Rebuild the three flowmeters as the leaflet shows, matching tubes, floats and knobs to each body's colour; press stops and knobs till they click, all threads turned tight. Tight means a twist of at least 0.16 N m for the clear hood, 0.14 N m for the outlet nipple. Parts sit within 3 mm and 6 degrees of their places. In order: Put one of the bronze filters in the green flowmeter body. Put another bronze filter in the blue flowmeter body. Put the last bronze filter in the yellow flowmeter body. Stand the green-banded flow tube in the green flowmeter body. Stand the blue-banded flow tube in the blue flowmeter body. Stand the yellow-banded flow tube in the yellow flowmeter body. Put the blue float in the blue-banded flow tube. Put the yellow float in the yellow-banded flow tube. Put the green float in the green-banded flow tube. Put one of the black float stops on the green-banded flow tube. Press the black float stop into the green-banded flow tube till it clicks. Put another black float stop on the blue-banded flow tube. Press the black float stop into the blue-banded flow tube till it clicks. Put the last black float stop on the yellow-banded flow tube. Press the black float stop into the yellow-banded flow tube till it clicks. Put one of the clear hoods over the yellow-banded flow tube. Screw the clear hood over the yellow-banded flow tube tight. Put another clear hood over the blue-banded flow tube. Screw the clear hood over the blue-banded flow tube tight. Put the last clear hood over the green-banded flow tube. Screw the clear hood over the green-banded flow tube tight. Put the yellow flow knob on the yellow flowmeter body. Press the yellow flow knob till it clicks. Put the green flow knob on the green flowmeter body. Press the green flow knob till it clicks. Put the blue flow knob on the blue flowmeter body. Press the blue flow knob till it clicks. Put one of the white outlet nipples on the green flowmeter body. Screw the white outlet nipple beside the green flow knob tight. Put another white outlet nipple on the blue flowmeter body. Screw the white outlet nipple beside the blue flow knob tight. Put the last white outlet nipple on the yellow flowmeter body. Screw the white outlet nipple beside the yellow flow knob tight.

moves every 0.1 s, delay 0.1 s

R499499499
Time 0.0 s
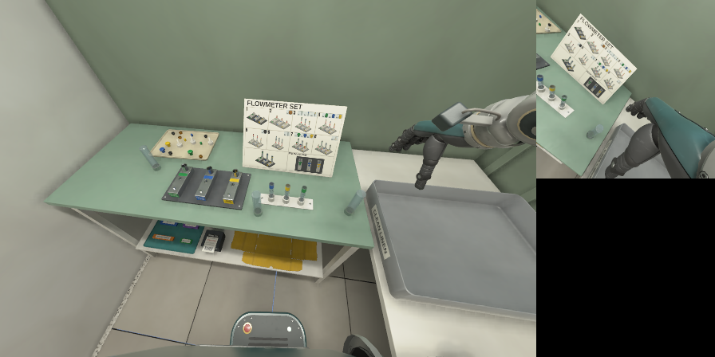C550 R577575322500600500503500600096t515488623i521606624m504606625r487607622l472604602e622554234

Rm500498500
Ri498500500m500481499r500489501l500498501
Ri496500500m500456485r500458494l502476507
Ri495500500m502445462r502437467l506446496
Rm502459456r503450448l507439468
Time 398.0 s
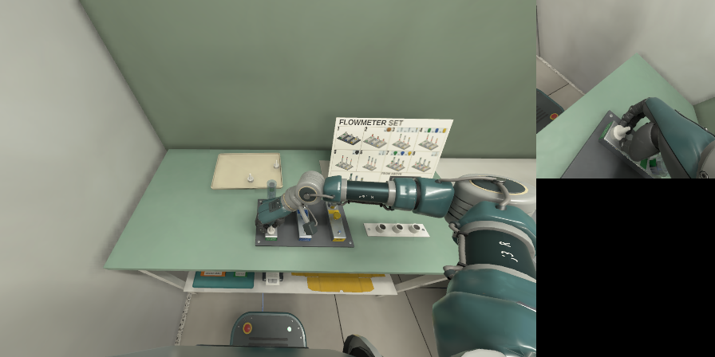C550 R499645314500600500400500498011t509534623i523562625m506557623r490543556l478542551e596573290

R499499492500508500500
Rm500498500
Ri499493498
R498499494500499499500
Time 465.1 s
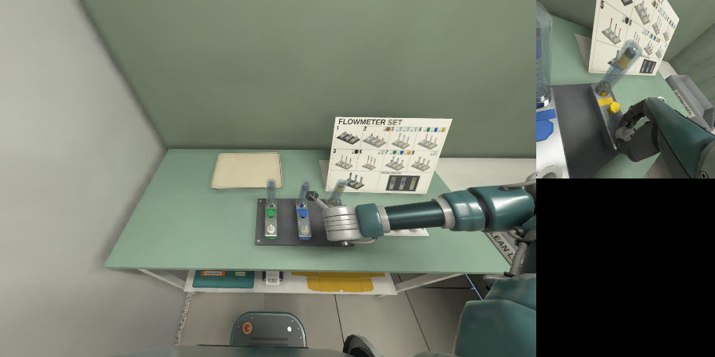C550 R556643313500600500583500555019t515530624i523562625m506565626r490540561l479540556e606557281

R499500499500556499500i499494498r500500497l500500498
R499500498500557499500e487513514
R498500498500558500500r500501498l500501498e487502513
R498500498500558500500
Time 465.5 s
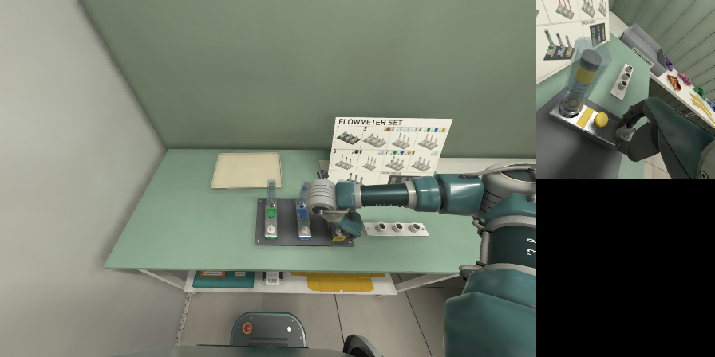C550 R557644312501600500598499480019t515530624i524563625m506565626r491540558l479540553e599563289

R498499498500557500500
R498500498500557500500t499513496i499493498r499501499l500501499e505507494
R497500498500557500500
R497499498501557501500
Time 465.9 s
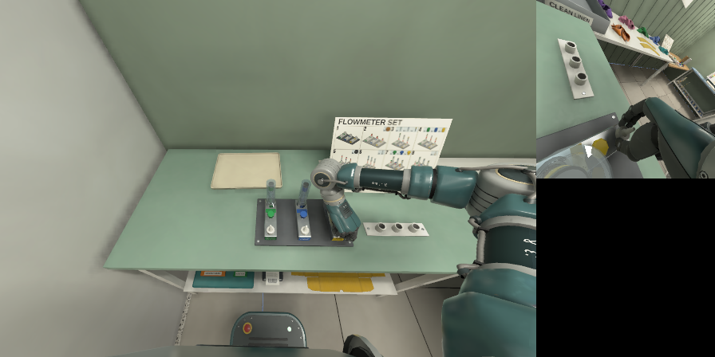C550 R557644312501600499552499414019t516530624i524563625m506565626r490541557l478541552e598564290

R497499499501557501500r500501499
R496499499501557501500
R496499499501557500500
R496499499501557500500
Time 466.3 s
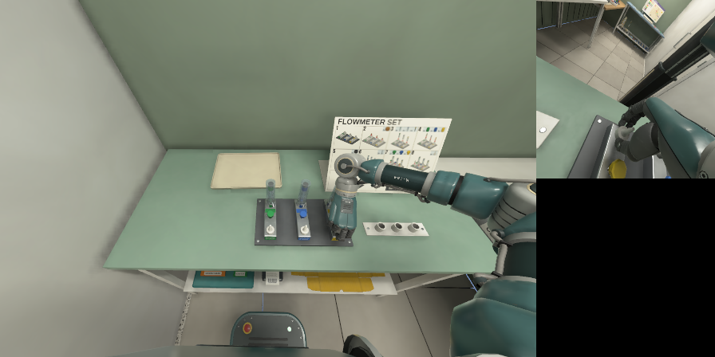C550 R556644312501600499474499404019t517529624i524563625m506564625r490542556l478541551e604566282

R496499500501558501500
R496499500502558501500t498509497i499497499m500496498
R496499500502558500500t500501500i500501500m500501500
R496499501502547500500t500501500i500502500m500502500
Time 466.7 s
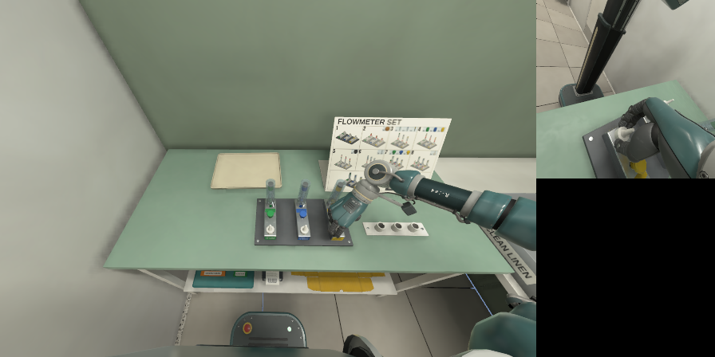C550 R556644312501600499412500453020t517527624i524562625m506563625r490542556l478541551e613566267

R497499501501526501500t500501500i500503501m500503501
Rt500501499i500503500m500503500
Rt501500499i500503500m500503500
Rt500498499i500506500m500506500r500498502l500499502
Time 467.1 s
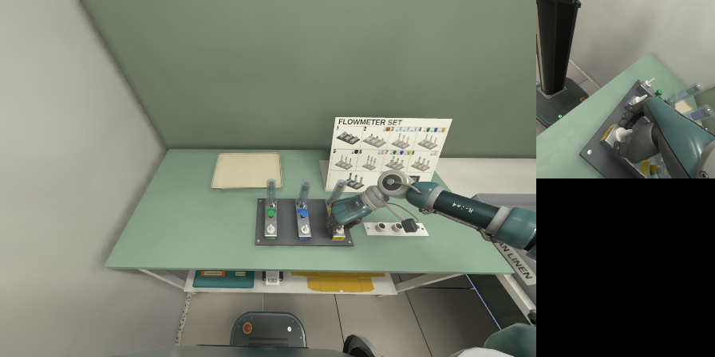C550 R556644313500600498401500485027t516524625i524565625m506566625r490542556l478541551e618565257

R499500499501498500500t499498499m500505500r500498506l500499503
R500500499501482500500t498498500
R500500499501461499500t499500500l501497503e488504531
R499499500500448500500r500500502l501498503
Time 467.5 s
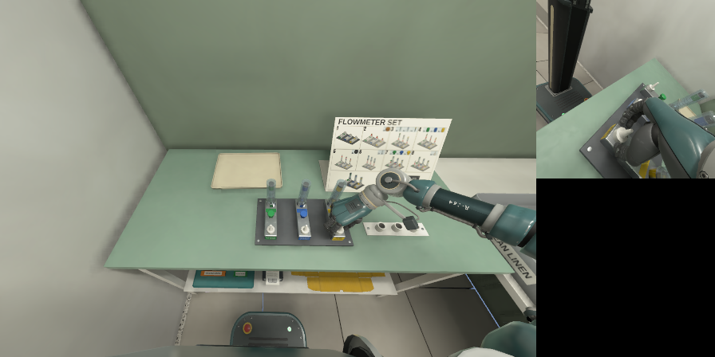C550 R556644313500600500405500469035t515521624i524571625m506572625r490540561l478540554e617565259

R499499500500444500500r500500502l501499503
R499500499500444500500r500500502e478502540
R500499499500444499500r500500502l500500502
R500499499500444499500r500500502
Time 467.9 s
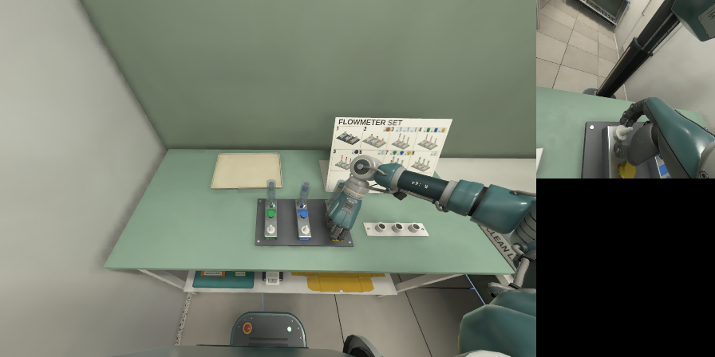C550 R556644312500600500454500411034t515522624i524571625m506572625r490540564l479539558e610567274

R500499499500444499500r500500502
R499500499500444499500l500501501
R499499499500444499500e484494520
R499499499500444499500e486490517
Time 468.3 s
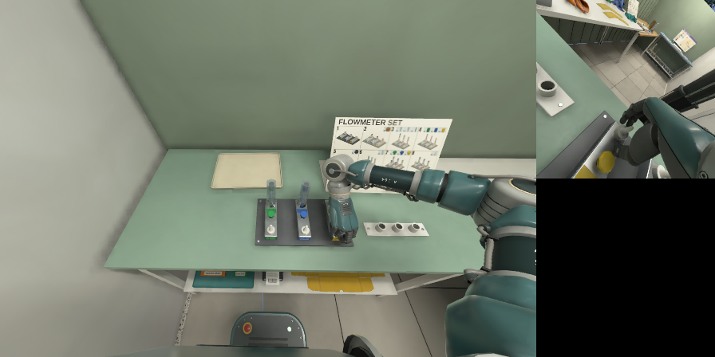C550 R556644312500600500530500405034t515522624i524571625m506572625r490540566l479539559e602567286

R499499499500444499500e488482515
R499500499500445500500
R500499500500445500500
R500499499500445499500e502490498
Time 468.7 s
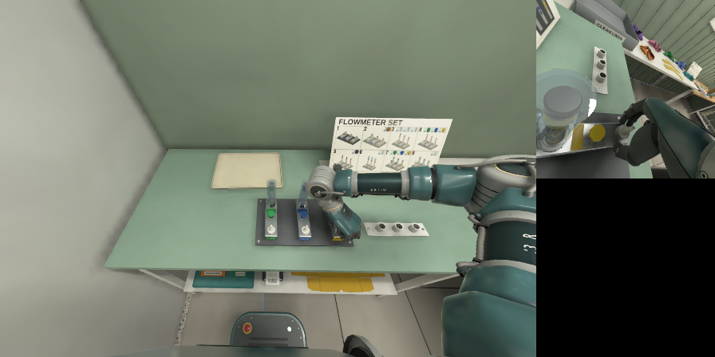C550 R556644312500600500589500455034t515522624i524571625m506572625r490540566l478539559e598561291

R499499499500445499500t500501500i500498500m500498500
R498500499500445500500t500504500i500495500m500495500
R499500498500446500500i500495500
R499500498500457500500t499504500i500495500m500495500e522499474
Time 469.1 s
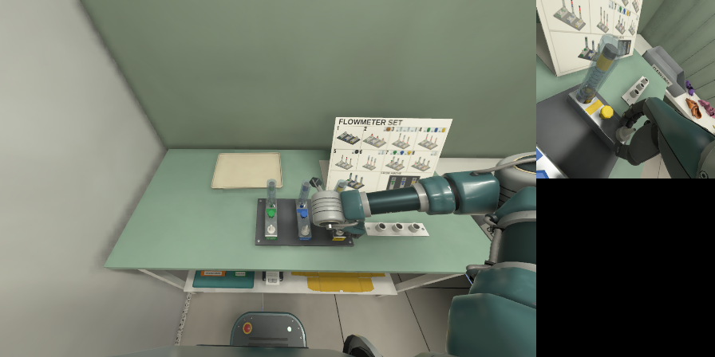C550 R556644313500600499595500532029t516524624i524568626m506568625r490540566l478539560e600557289

R499500499500472500500t499504500i500494500m500495500
R499500499500486500500i500495500m500498500
Rt500504500i499499500m500501500
Ri499497499m500498499
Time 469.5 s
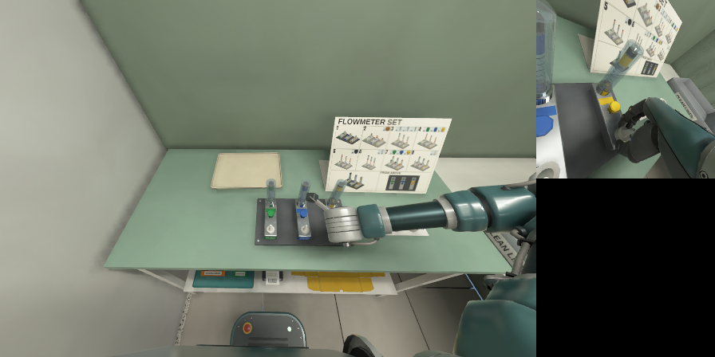C550 R556644313501600499577500563022t515527624i524563626m506565626r490540566l478539560e606556281

R498500499t501508498i499494498m500494498r500500497l500500498
R498500499500501500500t501509498i499493498m500492498l501500497
R499500499500518500500t501511497i499493498r500500497e495511506
R499500500501540500500t501512496i499492497m499492497r500500497l501501497
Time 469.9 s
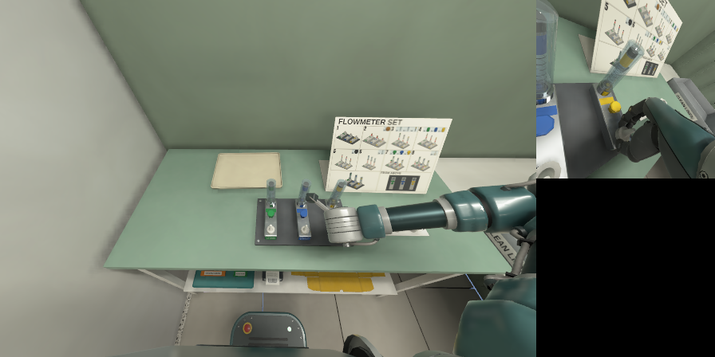C550 R556644313501600499579500561020t515529624i524563626m506565625r490540564l479539557e606556281

R498500500501554500500t502514496r500500497
R498499499500557500500r500500497l500500498e483513518
R498499499500558500500m500492497r500500497l500500498e485503516
R498499499500558500500i498492498m500491497l500500498e490498511
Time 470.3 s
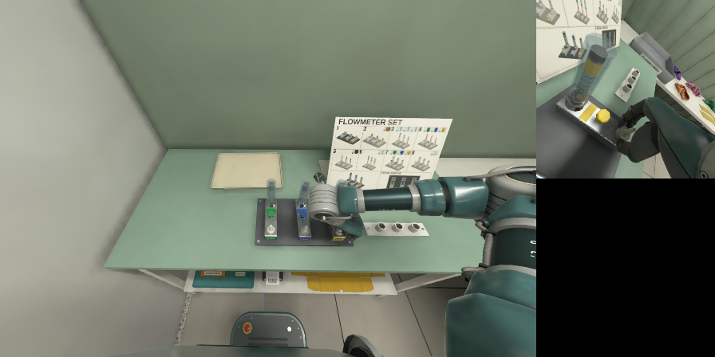C550 R556644312500600500600500492019t514530624i524562625m506565625r490540560l479540554e600563288

R498499499500558500500t503512497r500501497l500501498
R498499499500558500500
R498499499500558500500
R497499499500558500500t501512496i498490497r499501499l500501499
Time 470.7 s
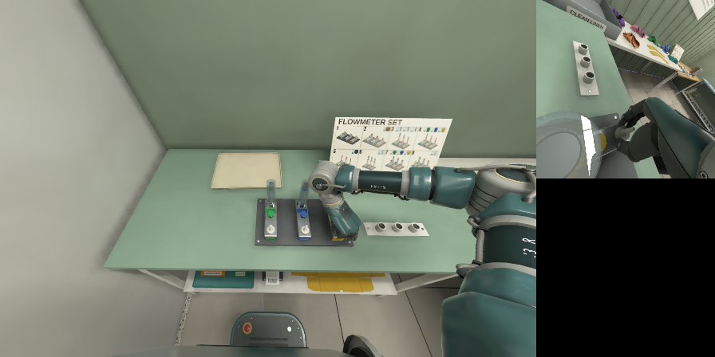C550 R557644312501600500563499422019t516530624i524563626m506565626r490541557l479541552e598564290

R497499499500558500500e515502483
R497499499501558500500
R497499500501558501500t499513496m500493497r500502499
R497499500501558501500
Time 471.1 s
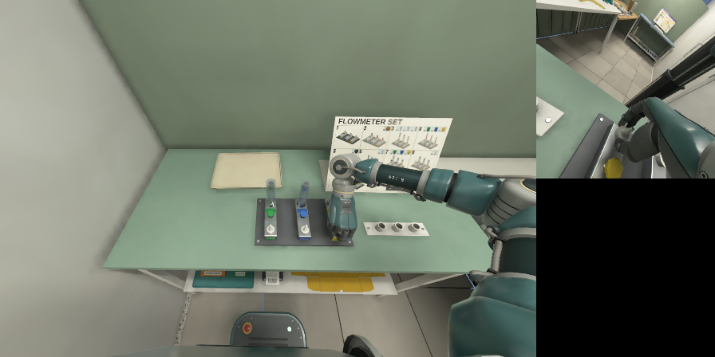C550 R556644312502600499486500401019t517529624i524563626m506563625r490542556l478542551e603565284

R497499500501558501500
R497498500501558500500t498511497i499493498m500495498
R497498500501559500500t499505499i499497499m500498499
R497499501501557501500t500501500i500501500m500501500
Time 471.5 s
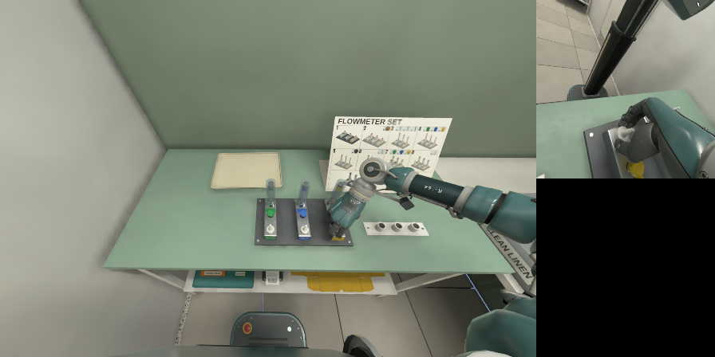C550 R556644312502600499419501442019t516528624i524562625m506563625r490543556l478542551e612566270

R497498501501540501500t501500500i500502500m500502500
R498498500501518501500t501500499i500503500m500503500
Rt501500499i500503500m500503500
Rt501498499i500505500m500505500r500499501
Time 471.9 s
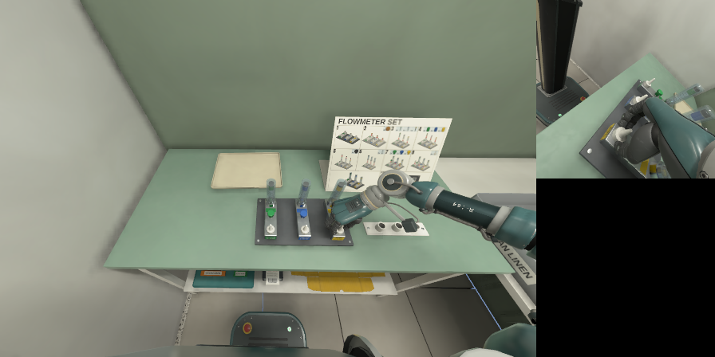C550 R556643313500600499401500485025t516524624i524565625m506565625r490543556l478542551e618564257

Rt500497500i500506500m500506501r500498504l500500503
R499500498500493500500t499497500r500499503l501498505
R499500499500474499500r500499507l500499503
R499500500500455499500t499501500m500501500r500499505l501498504
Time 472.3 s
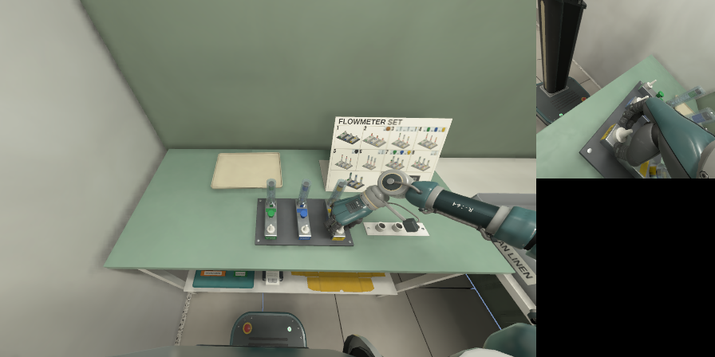C550 R556644313500600500403500477035t516521624i524571625m506571626r490541559l478540555e618564257

R499500500500446500500r500500504l500499504
R499499499499444500500r500500502l501499503e478504542
R500499499500444500500r500500502l500500502
R500499499500444500500
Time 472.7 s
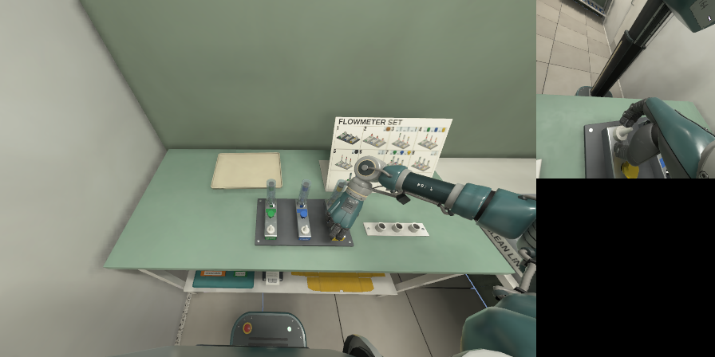C550 R556644312500600500444500417034t515522624i524571625m506571625r490541565l479539559e611568272

R500500499500444499500e478498532
R499499499500444499500
R499499500500444499500
R499499499500444499500
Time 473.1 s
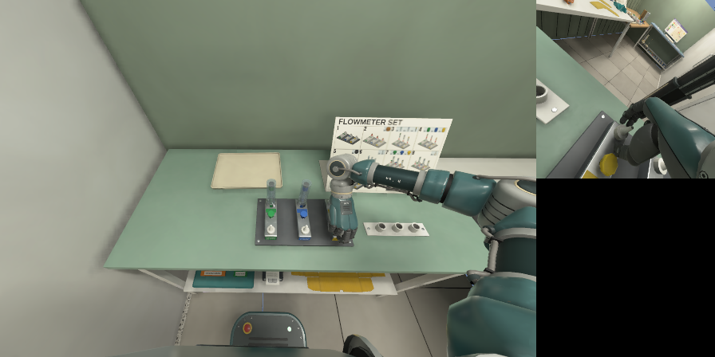C550 R556644312499600500519500402034t515522624i524571625m506571625r490541566l478539559e603567285

R499499499500444499500e486486517
R500499499500445499500
R500499499500445499500e494486507
R499500498500445499500
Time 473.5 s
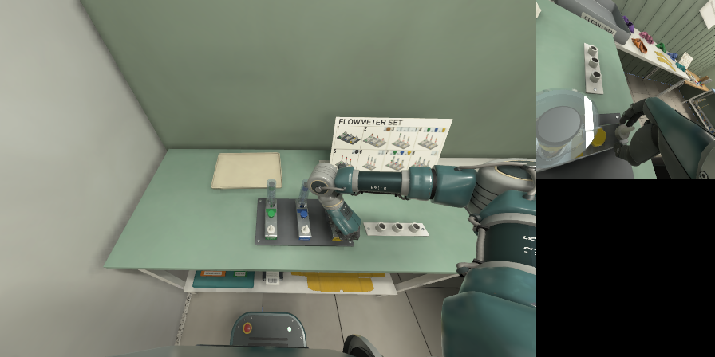C550 R557644313500600500583500445034t515522624i524571625m506571625r490541566l478539559e598562291

R499500499500445500500
R499500499500445500500t500503500i500496500m500496500
R499499499500445500500t500504500i500495500m500495500
R498499499500450500500i500495500m500495500
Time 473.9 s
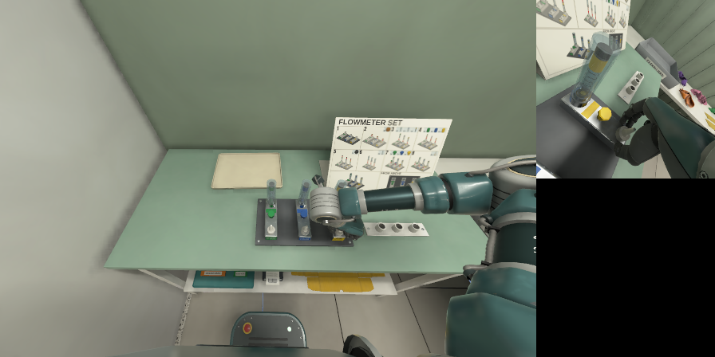C550 R557644313500600499598500520030t515524624i524569625m506569625r490541566l478539559e600559289

R499499499500463500500t500503500i500495500m500495500e519498476
R499500499500477500500t500503501i500495500m500499500
R498500499501489500500i500495500
Rt499500500i499499500m500498500
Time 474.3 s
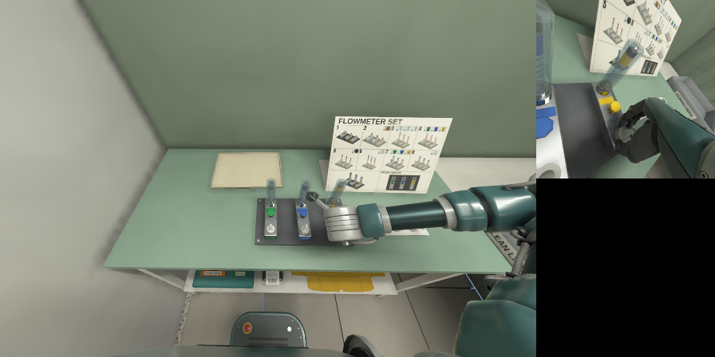C550 R556643313500600499578500563022t515527625i524563626m506566626r490541566l478539559e606556281

Rt500505498i499498499m500495498r500500499l501500499
R499500499500501500500t500507498i499496499m500494498r500500497l501500497
Ri499496499
Rt501508498i499495498m500494498r500500497l501500497
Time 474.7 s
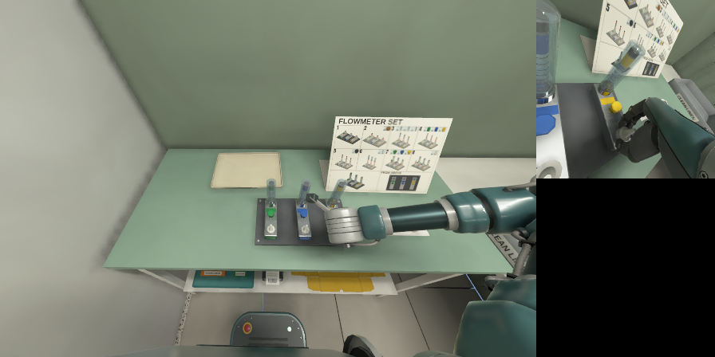C550 R556644313500600500577500564020t515529624i524562626m506565625r490541564l479539558e607556280

Rt501509498r500500497l501500498
Rl500500498
R499499499500516500500m500494498r500500497l500500498e495508506
R499499499500538500500m500493498l500500498
R499500499500553499500i499495499r500501497l500501498
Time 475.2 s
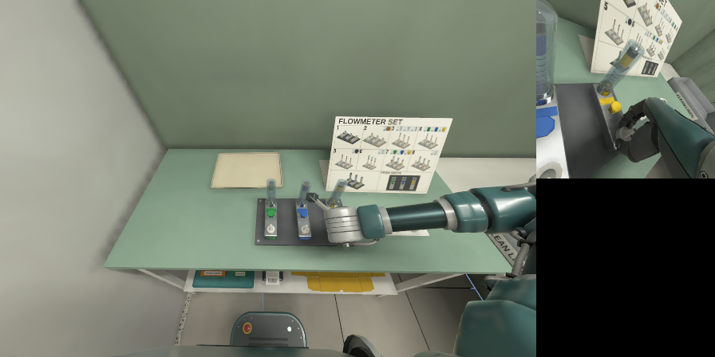C550 R556644313500600500582500558019t515529624i524562625m506565625r490540560l479539554e606557282

R499499499500557499500t500511497i499494499l500501498
R499499498500557500500t501512496i499493498m499491496r500501498e484504516
R498499498500557500500t501512496l500501499
R498499498500558500500r499501499l500501499e493497507
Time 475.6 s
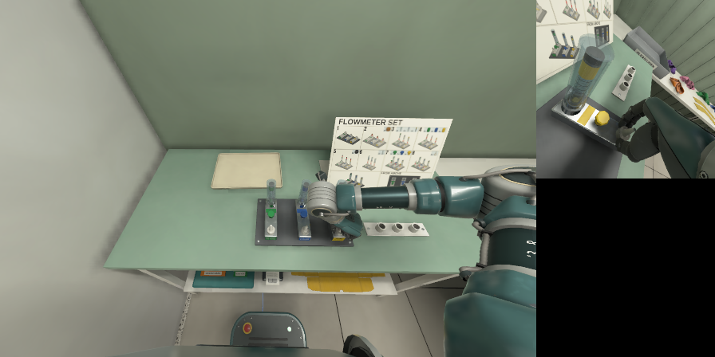C550 R557644312500600500599500484019t515530624i524562625m506565626r490541557l479540552e599563289

R498499498500558500500e500495501
R497499498500557500500t499512497m500491497r499501499l500501499
R497499498500557500500r500501499
R497499499501557501500
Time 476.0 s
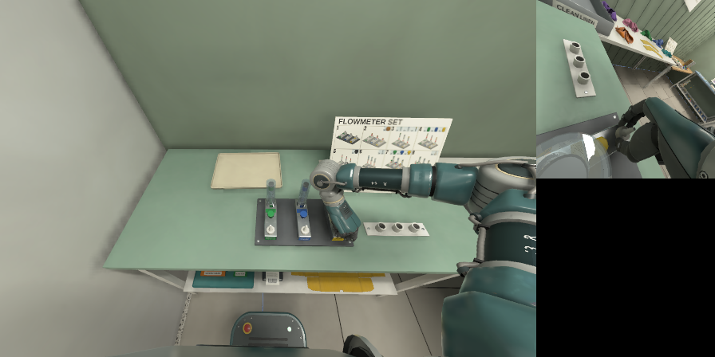C550 R557644312501600500556499417019t517530624i524563625m506565625r490542556l478542551e598562290

R496499499501558501500
R496499499501558501500
R496499500501557501500
R496499500501557501500t496513496m500493497
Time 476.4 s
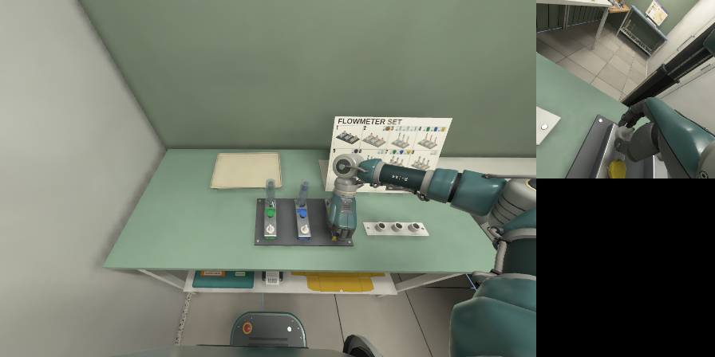C550 R556644312501600499477499403019t518529624i524562625m506564625r490543556l478542551e604565282

R496498500501558500500t496512496i499494498m500494498
R496498501501558500500t498506498i499497499m500497499
R496499501502557500500t501501500i500501500m500501500
R497498501502541501500t501500500i500502500m500502500
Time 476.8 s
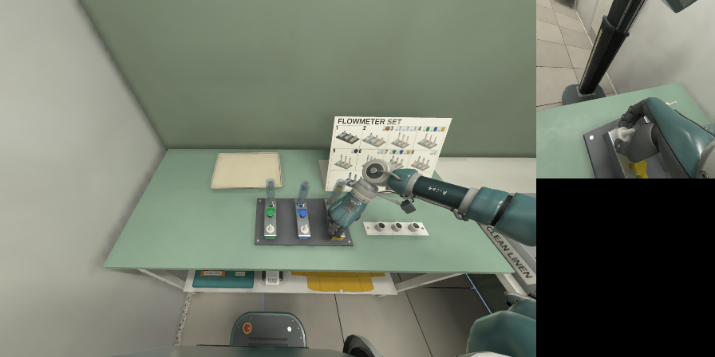C550 R556644312502600498414500449020t517527624i524561625m507563625r490543556l478542551e614565266

R498498501502519501500t501500500i500503500m500503500
Rt501500499i500503500m500503500
Rt501499499i500505500m500504500
Rt499498499i500507500m500505500r500498504l501498504
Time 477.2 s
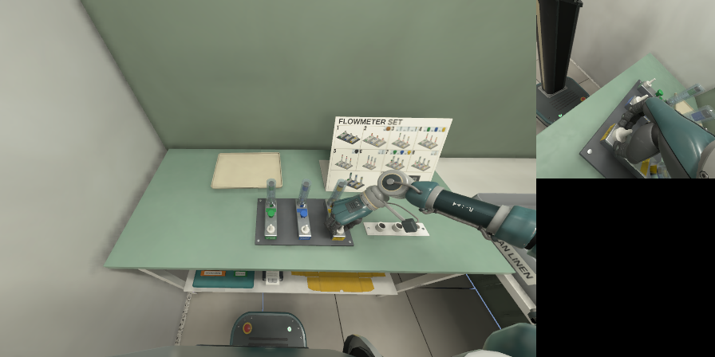C550 R556644313500600499401500484027t518523625i524564625m507566625r490543556l478542551e618564257

R499500498500495500500t497498500r500499504l500499503
R499500499500476500500r500498507l501498506e493500520
R499500500500457500500t498500500l500499503
R499499501500447500500r500500504l500500503
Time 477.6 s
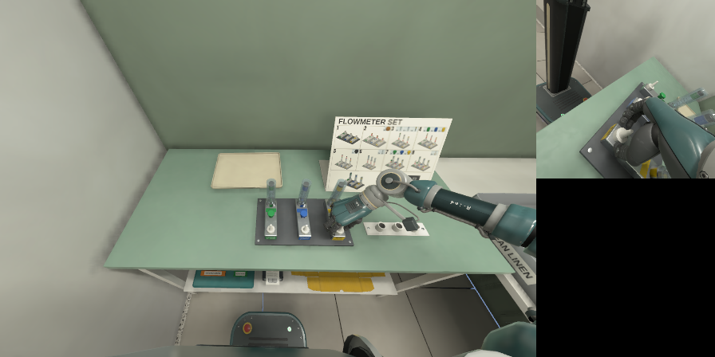C550 R556644313500600499404500471034t516521624i524571625m507571625r490541560l478540554e617564261

R500500500500444500500t500501500r500500502l500500502
R500499499500444500500r500500502e478501538
R500499498500444499500
R500499499500444499500r500500501l501500501
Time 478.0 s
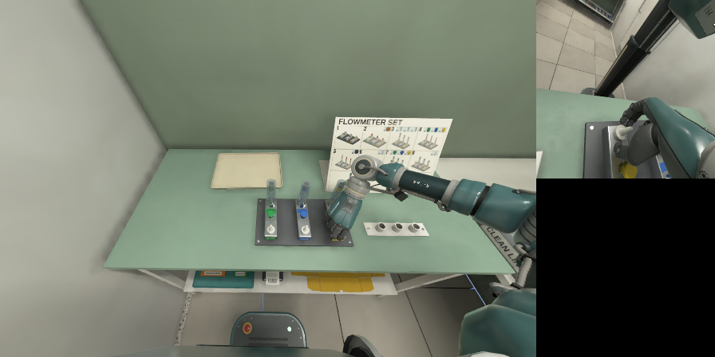C550 R556644313499600500451499413034t515522624i524571625m507571625r490540565l478540558e609566276

R499500499500444499500r500500501
R499500499500444499500e481496523
R500499499500444499500l500499501
R500499499500444499500
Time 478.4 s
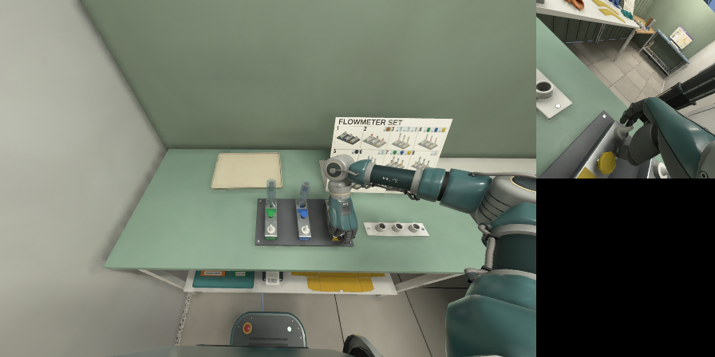C550 R556644312500600500527500404034t515522624i524571625m507571625r490540566l479540559e601565287

R500500499500444500500
R499499499500444500500e496491505
R499499499500445499500
R499499499500445499500
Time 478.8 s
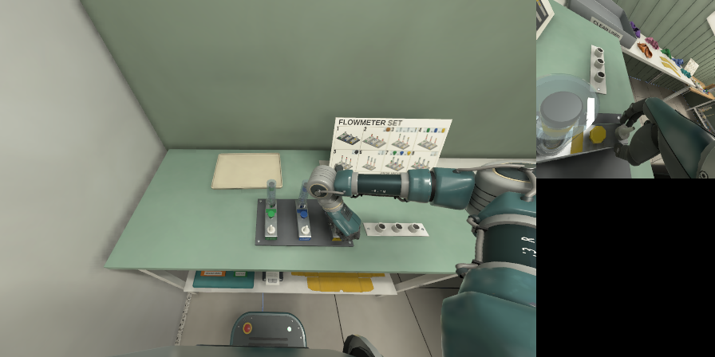C550 R557645312500600499588500452034t515522624i524571625m507571625r490540566l479539560e598563291

R499500499500445500500t500503500i499498500m500497500e509487491
R499500499500445500500t500504500i499496500m500495500
R499499499500449500500t500504500
R498499498500462500500t500504500i500497500m500495500e521497476
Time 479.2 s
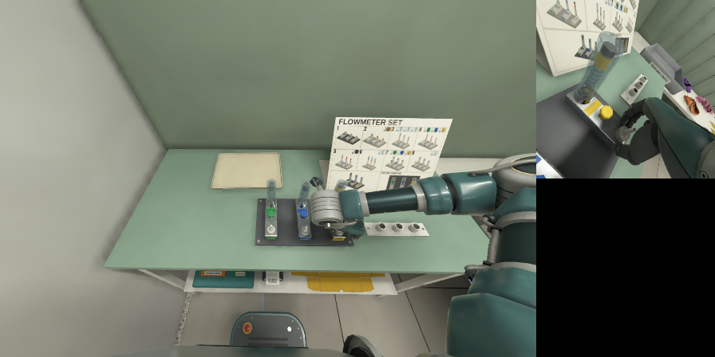C550 R557644313500600499596500528029t515524624i523569625m507568625r490540566l479539560e601557288

R498500499500476500500t500504500i500497500m500495500
R499501499500488500500i500497500m499500500e510504487
R498500500t500501500i500497500
Rt500499500i500497501m500501500
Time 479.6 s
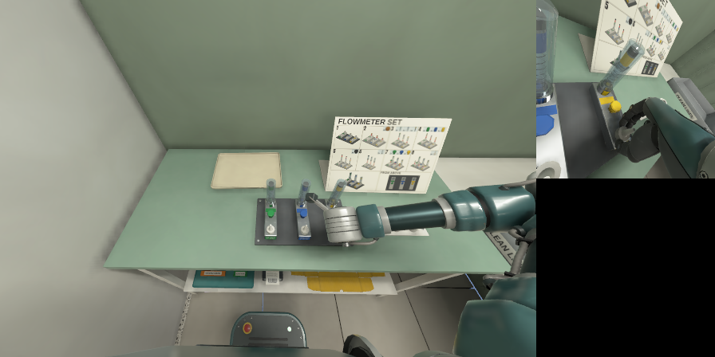C550 R556644313501600499577500564022t515528624i523565625m506565626r490540566l479539560e606556281

Ri500496500
R499500499501506500500t500504499i500499499m501498499
R500500499501525500500t501510497i500497498m500495498r500500498l500501498
R500500499500545500500t501512497m500494498r500500497l501500497
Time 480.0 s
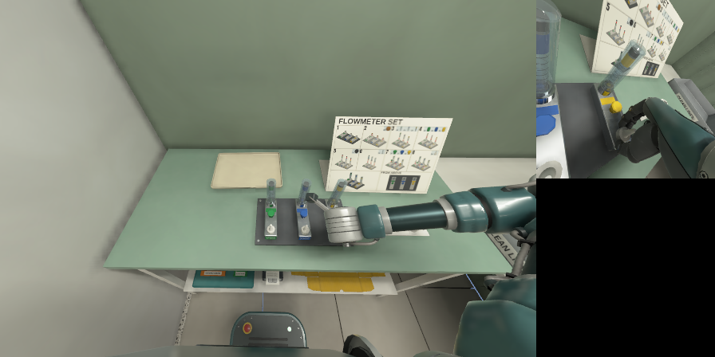C550 R556644313501600500579500562022t515528624i524563625m506567626r490540566l479539560e606557281

R499499500500556500500t501510498i499496499l501501497
R499499499500557499500t501511497i499496499m500494498r500500497l501501497
R499499498500557499500t502512497i499495499m499493498r500500497e486504514
R499499498500558500500t502513496i499493498m499492497r500500497l500500498e491498509
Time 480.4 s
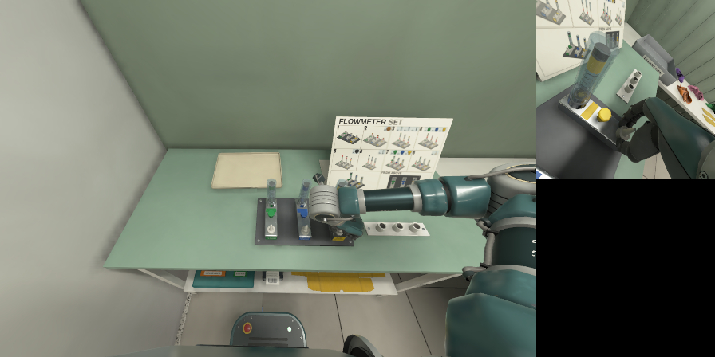C550 R557644313500600500600500496020t515530624i524564625m507566625r490540563l479540556e600562289

R498499499500558500500r500500497l500500498
R498499498500557500500m500491497l500500498
R498499498500557500500i498492498r500501497l500501498
R498499498500557500500e513505485
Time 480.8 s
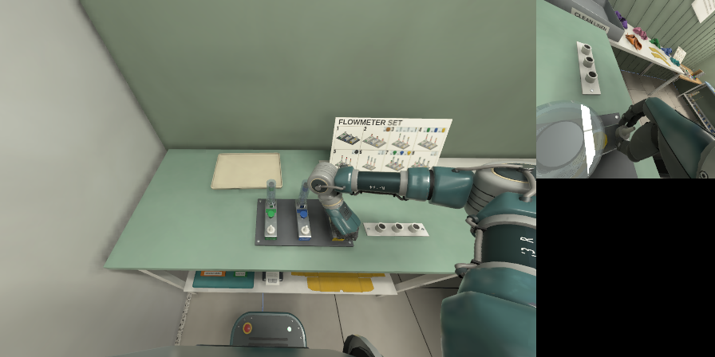C550 R557645312501600500565499424019t516531624i524564625m506566625r490540559l479540553e598564290

R497499498501557500500
R497499499501557501500t499513496m500493497r500501499l500501499
R497499499501557501500
R497498499501557501500
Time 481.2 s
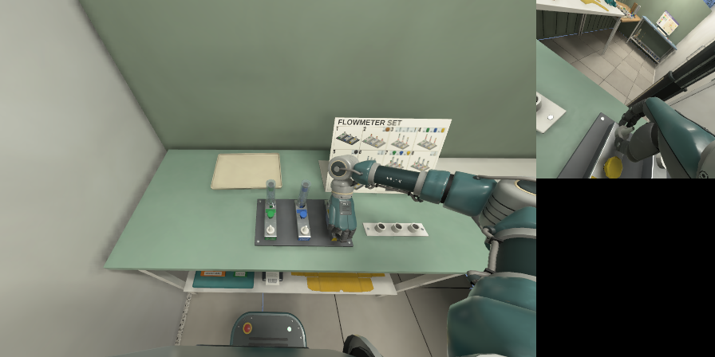C550 R556645312501600499490499401019t518530624i524564625m506564625r490541557l478541552e603567283

R496499499501557500500t497514496r499501499l500500499
R496499500501557500500t498510498i499495499m500496499
R496498500501557500500t499503499i500499500m500499500r501500500l500500501
R496498500502552501500t500501499i500501500m500501500r501499501l500500501
